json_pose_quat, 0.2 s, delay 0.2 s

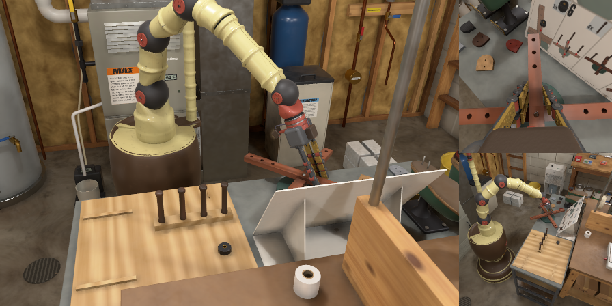R 690 274 77, 43 21 -88, 44 -90 0, 31. Base. Camera 1447 -495 793, -73 44 -52, 51 86 1
{"arm": {"position": [0.690, 0.274, 0.077], "rotation": [0.056, -0.943, -0.221, -0.242], "gripper": 0.031}, "base": [0.000, 0.000, 0.000]}

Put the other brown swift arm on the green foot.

{"arm": {"position": [0.690, 0.274, 0.068], "rotation": [0.055, -0.943, -0.221, -0.242], "gripper": 0.021}}
